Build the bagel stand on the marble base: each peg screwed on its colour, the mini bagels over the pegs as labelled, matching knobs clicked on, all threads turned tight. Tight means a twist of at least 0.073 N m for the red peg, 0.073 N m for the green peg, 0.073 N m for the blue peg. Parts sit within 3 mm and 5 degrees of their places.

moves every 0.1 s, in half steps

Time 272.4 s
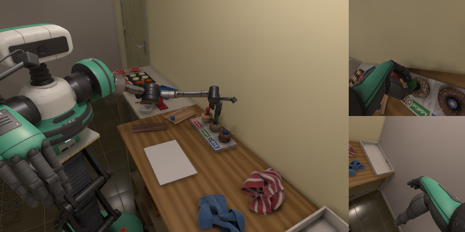C534 R442575317501600500584499446096t515488623i521606624m504606625r487607622l472604602e339550333 L565677519500600500465500406019t514472625i524437627m506439625r490458557l478459552e472636509

L497464503t500502500i500498500m500497500r500499499
L475460513500498500500t500504500i500493500m500495500r500500502l500501501
L451464525500496500500t501509499i500489499m500490500l500502503e466492556
L427480535500494500500t501510499i500488499m500488500r500502506l501502504
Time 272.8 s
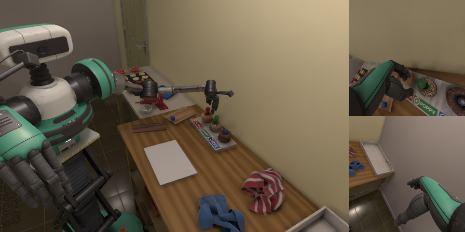C534 R442575317501600500584499446096t515488623i521606624m504606625r487607622l472604602e339550333 L559669522501600501467501406033t514478624i524429626m506431625r490458559l478460553e468634516

L413496542498494501500t501507499r500501504l501501505
L405510544499494503500t500503500r500500504
L408516545499494503500i499499500r500500502l500500504
L408520545501492502500r500500502l500500502
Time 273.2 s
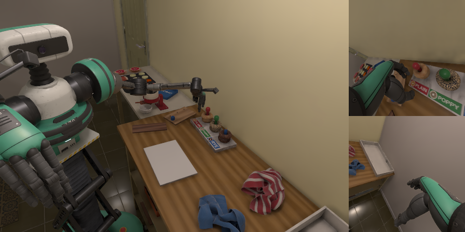C534 R442575317501600500584499446096t515488623i521606624m504606625r487607622l472604602e339550333 L540671532500600500471500404044t515483624i524423626m506424625r490459564l479461558e453636529

L406522546501492502500i500501500r500500502
L406524546501492502500r500500502l500500501
L406526548500494500500r500501501
L406530548500494500500r500501501
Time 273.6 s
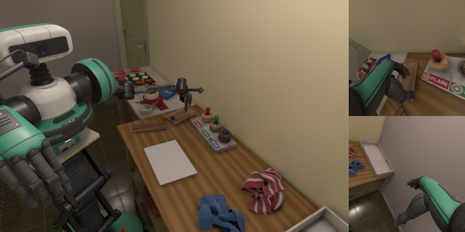C534 R442575317501600500584499446096t515488623i521606624m504606625r487607622l472604602e339550333 L520676541501600500476500403044t515483624i524424626m506424625r490459566l478461560e434644533

L410538547501492502500e408520503
L417548542501492502500e415514499
L426554537501494502500e422514494
L446558527501494502500e442512490
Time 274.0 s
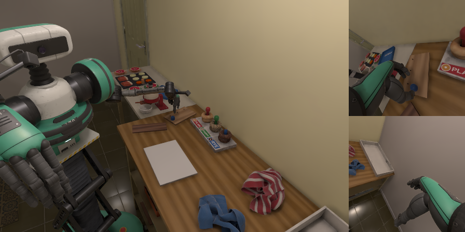C534 R442575317501600500584499446096t515488623i521606624m504606625r487607622l472604602e339550333 L504686550500600500481500402044t515483624i524424626m506424625r490460566l478461560e415648532

L467556515
L485536507
hold
hold
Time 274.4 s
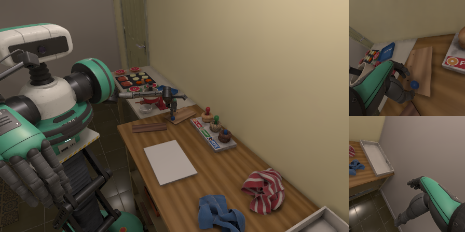C534 R442575317501600500584499446096t515488623i521606624m504606625r487607622l472604602e339550333 L501693551500600500482500402044t515483624i524424626m506424625r490460566l478461560e410650531

hold
hold
hold
L502498499
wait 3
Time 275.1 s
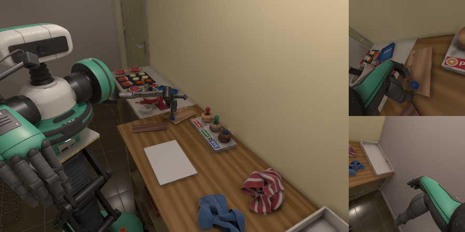C534 R442575317501600500584499446096t515488623i521606624m504606625r487607622l472604602e339550333 L501692551500600500482500402044t515483624i524424626m506424625r490460566l478461560e411650531

L500522500t501497500i500502500m500501500
L500544500t501492499i499505499m500503499r500500499l501500498
L500550500t501497500i499502500m500501500r499500500l501500500
L500538500t500501500i500499500
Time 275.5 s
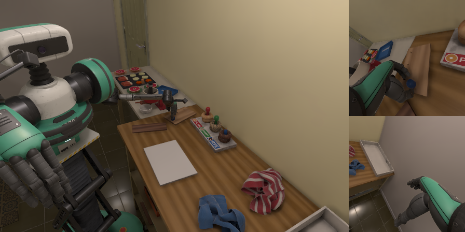C534 R442575317501600500584499446096t515488623i521606624m504606625r487607622l472604602e339550333 L501699551500600500482500402036t515478624i523428625m506426624r490460565l479461559e411651530

L500522500m500499501r500500501l500500501
hold
hold
hold
Lt500495500i500506500m500506500
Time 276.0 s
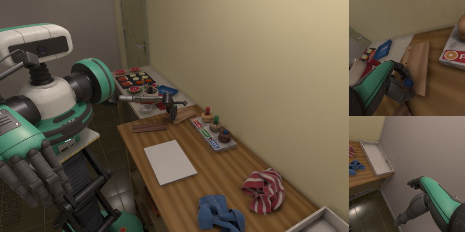C534 R442575317501600500584499446096t515488623i521606624m504606625r487607622l472604602e339550333 L501702551500600500482500402041t515481624i524425625m506425625r490460566l479461560e411652529

L498500501500498500500t500489500i500511500m500511500
Lt500488500i500512500m500512500
Lt500499500i500501500m500501500
Lt500496499i499502499m500502499r500500498l500500498
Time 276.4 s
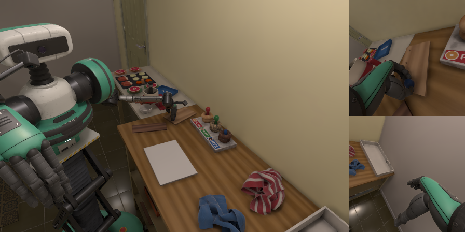C534 R442575317501600500584499446096t515488623i521606624m504606625r487607622l472604602e339550333 L501702551500600500483500401023t515473624i524436626m506434626r490460566l479461560e411652529

Lt500495498i499502499m500503498r500500497
Lt500493499i499504499m500505499l501500497
L502496499r500500497
L502478499t500497500i500501500m500502500r500500497l501500498e501492508
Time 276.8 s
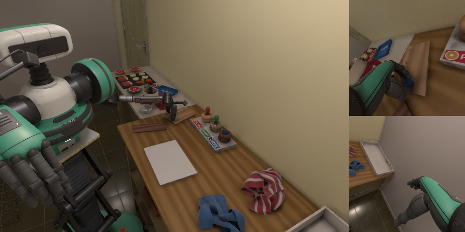C534 R442575317501600500584499446096t515488623i521606624m504606625r487607622l472604602e339550333 L501702551500600500483500401021t515471624i523436625m506435625r490460563l479461557e411652529

L503456497500502500500m500502499r500500497l500500498e500488513
L513432489500506500500r500499498e511486515
L530418477500510500500t500495499i500503500m500504499l500499498e528486516
L552418460500510500500e555484513
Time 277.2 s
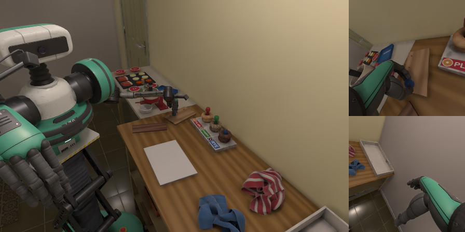C534 R442575317501600500584499446096t515488623i521606624m504606625r487607622l472604602e339550333 L504689549500600500479500402021t515472624i523436625m506435625r490459560l479460555e413649532

L568428446500510500500e575484511
L581442439500512500500e589480506
L586456436498512501500t500494499r499499499e593478501
L589464431498512501500
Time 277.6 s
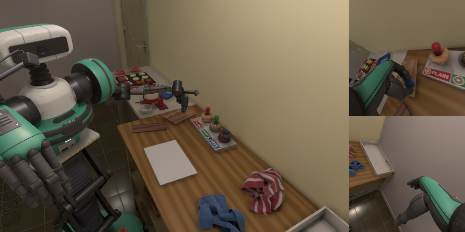C534 R442575317501600500584499446096t515488623i521606624m504606625r487607622l472604602e339550333 L518678538500600501472501404021t515472624i524437626m506435626r490459560l479460554e431645533

L589470431500512500500t501492498i500503499m500505498r500499498l500499499
L589476431500512500500i500504499r500499498
L591478430499512498500
L591482430499512498500t500492498l500500499
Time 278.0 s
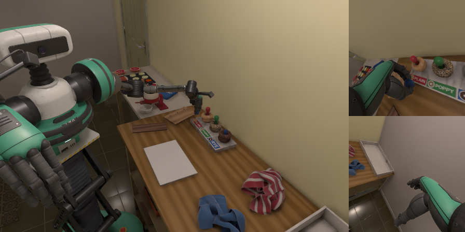C534 R442575317501600500584499446096t515488623i521606624m504606625r487607622l472604602e339550333 L539671522499600501463500407020t516471624i524437625m506435625r490458558l478459553e451639529

L591484430499510498500
L592488429497510499500
L594490429497512499500
L594494427499514498500
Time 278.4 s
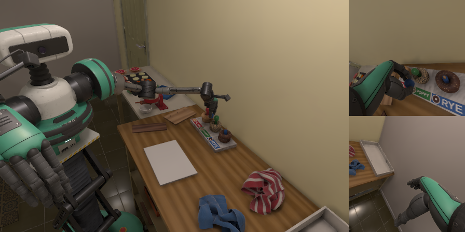C534 R442575317501600500584499446096t515488623i521606624m504606625r487607622l472604602e339550333 L558668508499600500456500410020t515471624i524437625m506435625r490458558l478459552e468635515

L589500426499512498500
L575510435499510498500
L557520449499508498500
L530516471
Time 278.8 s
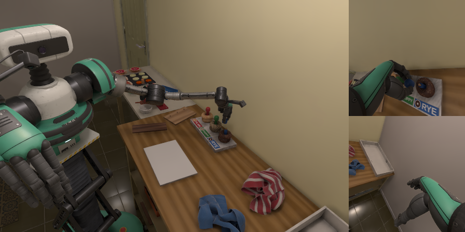C534 R442575317501600500584499446096t515488623i521606624m504606625r487607622l472604602e339550333 L573669495499600500450499413020t515471624i524437625m506435625r490458558l478459552e479632497

L511508488
Lt501494499i499503499m500504499
Lt501495499i499502499l501500501
Lt501494499r500500501
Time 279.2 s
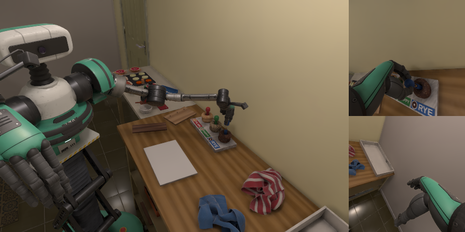C534 R442575317501600500584499446096t515488623i521606624m504606625r487607622l472604602e339550333 L575670494500600500450500414020t516472624i524438625m507436626r490458558l478459552e480632496

hold
L501502497r500501501l500501501
L499504498
hold
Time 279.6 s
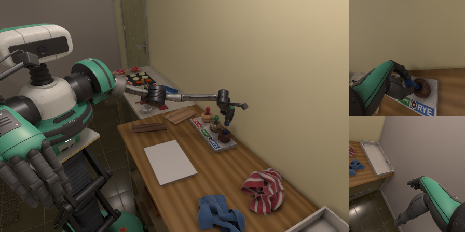C534 R442575317501600500584499446096t515488623i521606624m504606625r487607622l472604602e339550333 L575671493500600500450500414020t516472625i524437625m507436626r490458559l478460554e480632495

hold
L500498500
hold
L500506500
L500518500
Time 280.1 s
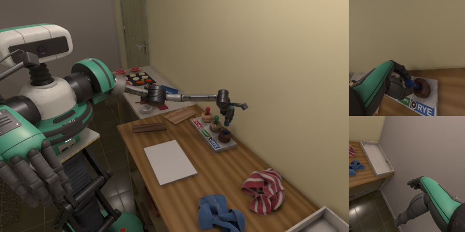C534 R442575317501600500584499446096t515488623i521606624m504606625r487607622l472604602e339550333 L575671493500600500450500414020t516472625i524437625m507436626r490459559l478460554e480632495

L500524500
L502520499
L503516501
L501512502
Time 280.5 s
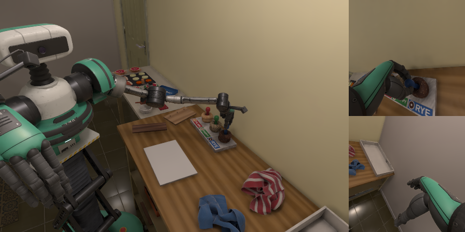C534 R442575317501600500584499446096t515488623i521606624m504606625r487607622l472604602e339550333 L575676493500600500450500414020t516472625i524437625m507436626r490459559l478460554e479633494

L498512501
L500512500
L500510500
hold
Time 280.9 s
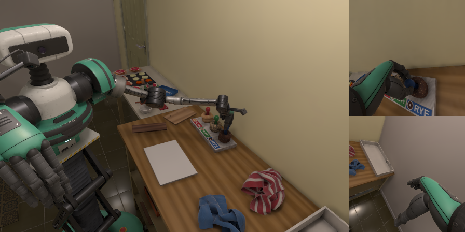C534 R442575317501600500584499446096t515488623i521606624m504606625r487607622l472604602e339550333 L575678494500600500450500414020t516472625i524437625m507436626r490459559l478460554e479634494

hold
hold
Lt499494499i500502500r500500501
hold
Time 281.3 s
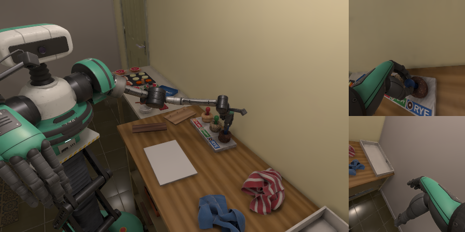C534 R442575317501600500584499446096t515488623i521606624m504606625r487607622l472604602e339550333 L575678493500600500450500414020t516472625i524437625m507436626r490459559l478460554e479634494

L499498503
hold
hold
hold
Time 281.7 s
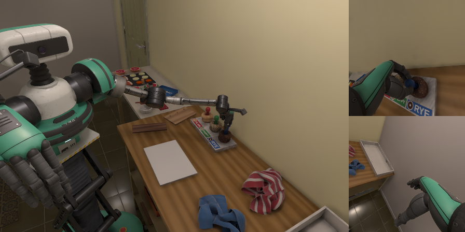C534 R442575317501600500584499446096t515488623i521606624m504606625r487607622l472604602e339550333 L575678494500600500450500414020t515472625i524437626m507435626r490459560l478460554e479634494

Lt500497499i500501499m500502499
L498496501t500501500i500501500m500501500
L498490501i500499500m500499500
L500484500t500501500i500498500m500498500
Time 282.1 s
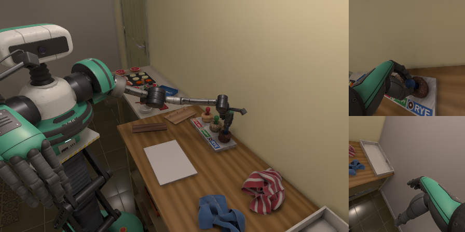C534 R442575317501600500584499446096t515488623i521606624m504606625r487607622l472604602e339550333 L575678494500600500450500414022t515473625i524437626m507435626r490459560l478460554e479634495

L500486500t500502500i500497500m500497500
Lt500504500i500493500m500495500r500500502l500500502
Li500495500l501501503
L500500500t500502500r500500503l501502503
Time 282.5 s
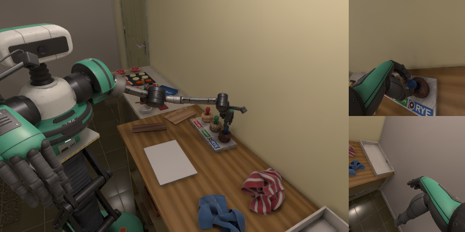C534 R442575317501600500584499446096t515488623i521606624m504606625r487607622l472604602e339550333 L575676494500600500450500414030t515476625i524431625m507431626r490459561l478460555e479633495

Lt500494500i500504500m500504500r500501505l501501504
Lt500492500i500510500m500511500l500500503
Li500510500m500508500
Lt500494500i499506500m500507500
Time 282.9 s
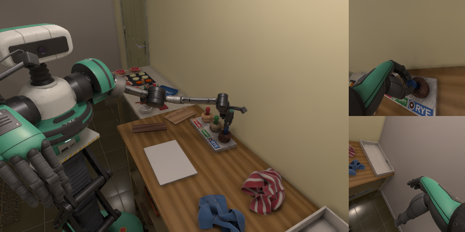C534 R442575317501600500584499446096t515488623i521606624m504606625r487607622l472604602e339550333 L575676494500600500450500414017t515470625i524439626m507438626r490460566l479461559e479633495

Lt500498499i499501500m500502499
L500502500t501492498i499502499m499505498r500500499l500500499
L500504500r500500498l500500498
L500510500t500491498i500504499m500506498r500500497
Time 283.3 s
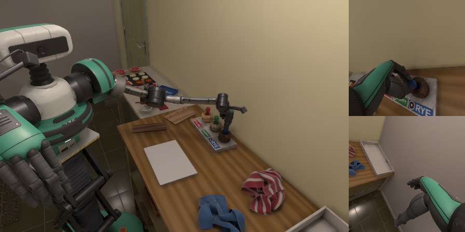C534 R442575317501600500584499446096t515488623i521606624m504606625r487607622l472604602e339550333 L575676494500600500450500414014t515468625i523440625m506439626r490460565l478461559e479633495

L500518500
L500524500l501499499
L500530500r500499499
L500538500
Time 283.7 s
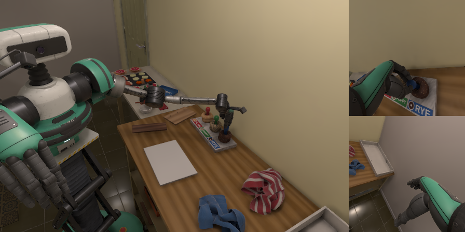C534 R441575317502600500584499446096t515488623i521606624m504606625r487607622l472604602e339550333 L575676494501600500450500413013t515468625i524441625m507439626r490460563l479460557e479634494

L500542500
L500540500
L502524499t501486497i498507498r500500499l500500499
Lt501485496
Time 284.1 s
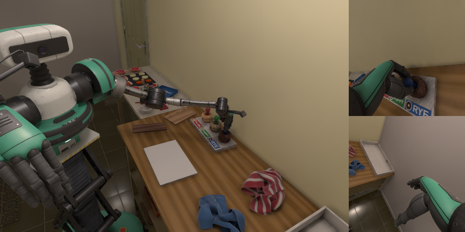C534 R442575317501600500584499446096t515488623i521606624m504606625r487607622l472604602e339550333 L575682494500600500450500414019t515472625i524439626m507437627r490459563l479460557e479635494

Lt501483495m499509496r500500498
Lt501482495i499506498m499510496l500500499
Lt501482495i499507498m499511496r500499498l500500498
Lt501481494i498509497m499512495
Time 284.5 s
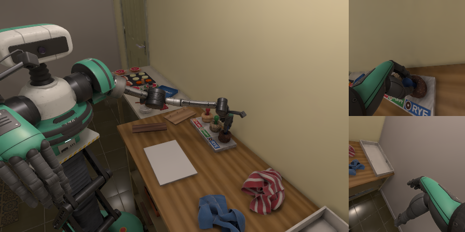C534 R442575317501600500584499446096t515488623i521606624m504606625r487607622l472604602e339550333 L575682494500600500450500414019t516471625i524439626m507436627r490459561l479460555e479635494

Lt501480494
Lt501479494i498509497m499513495r499500499l500499499
Lt501478493i498510497r499500498l500499499
Lt501477492m499514494
Lt501476492i498511496l500500499
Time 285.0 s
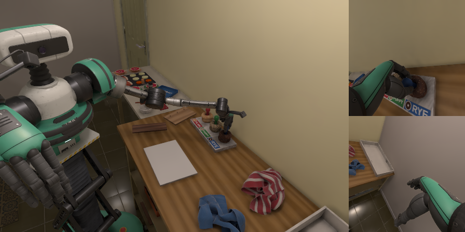C534 R442575317501600500584499446096t515488623i521606624m504606625r487607622l472604602e339550333 L575682494500600500450500414018t516471625i524439626m506437627r490458559l478459553e479635494

Lt501481494i499509497m499511495
Lt500494499i500503499m500504499
Lt500501500i500499500m500499500r500500501l500500501
Lt500501500i499498500
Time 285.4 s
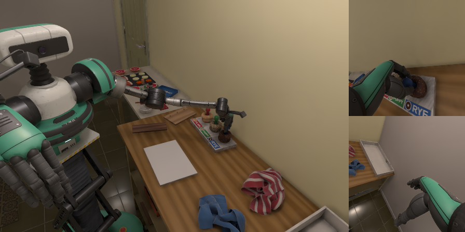C534 R442575317501600500584499446096t515488623i521606624m504606625r487607622l472604602e339550333 L575682494500600500450500414020t516472625i525439626m506436627r490458558l478459553e479635494

L498498501t500502500i499498500m500498500
L498492501t500502500i500498500m500498500
L500486500t499505499i500494499m500494499r500500501l501500501
L500482500i500492499m500495499r500501503l501501503
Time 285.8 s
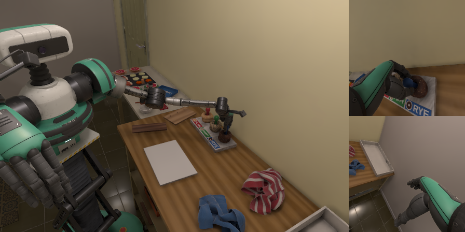C534 R442575317501600500584499446096t515488623i521606624m504606625r487607622l472604602e339550333 L575681494500600500450500414025t516474625i524436626m506434627r490458559l478459554e479635494

L500482500t499502499i500495500m500497499r500501505l501501504
Lt499499499
Lt500498500i500501500m500501499r500501503l501501503
Lr500500502l500500502
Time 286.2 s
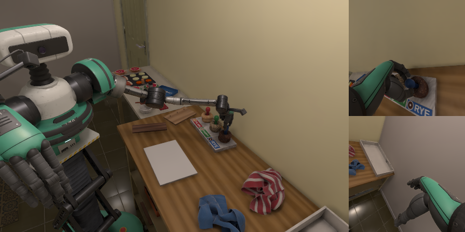C534 R442575317501600500584499446096t515488623i521606624m504606625r487607622l472604602e339550333 L575678494500600500450500414031t515476624i524431625m506431625r490460565l479461559e479634494

hold
Lt500498500i500503500m500502500r500500501l500500501
Lt500495500i500505500m500504500
hold
Lt500496500i500505500m500504500
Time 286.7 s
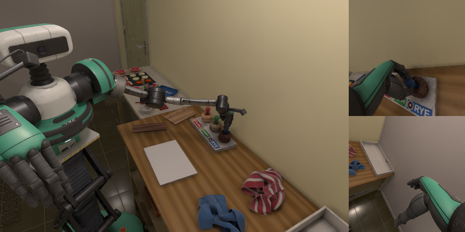C534 R442575317501600500584499446096t515488623i521606624m504606625r487607622l472604602e339550333 L575678494500600500450500414023t515472625i524435625m506434625r490460566l478461560e479634494

Lt500501500i500505500m500504500
Li500501500m500504500
Lt500496499i499501500m500500499
Lt500493498i499501499r500500498l501500498
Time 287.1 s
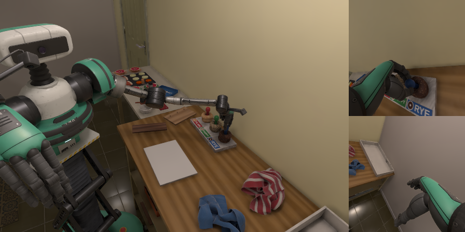C534 R442575317501600500584499446096t515488623i521606624m504606625r487607622l472604602e339550333 L575678494500600500450500414022t515473624i524437626m506436625r490460566l478461560e479634494

L500498500t500493499r500500497
L500496500i500502499m500501500l501500497
L500492500m500502500r500500497
L500490500t501496499l500499498
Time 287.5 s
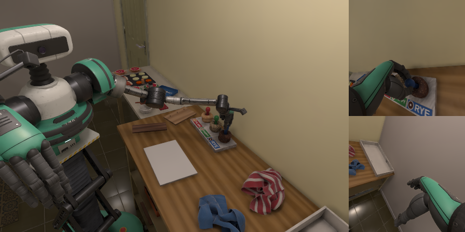C534 R442575317501600500584499446096t515488623i521606624m504606625r487607622l472604602e339550333 L575677494500600500450500414021t515471624i524436625m506435625r490460562l479461557e479634494

L500490500i499503499r500499498
hold
hold
hold
L501496502t501494499m500502500r500500499l500500499
